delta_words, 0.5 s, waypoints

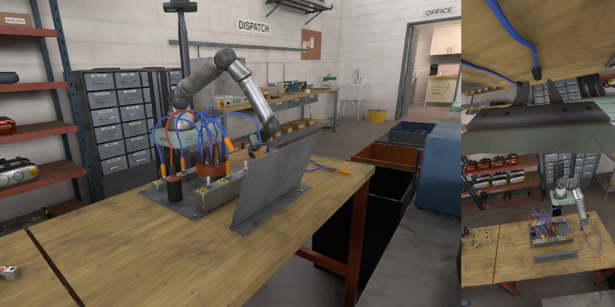R 103 393 1370, -33 68 66, -90 -1 -44, 35. Base. Camera 444, -1 29 96, 100 5 0

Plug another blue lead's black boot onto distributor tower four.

R left 6 down 32 away 16 tipaway 3 ccw 1 tipleft 1 B500500500
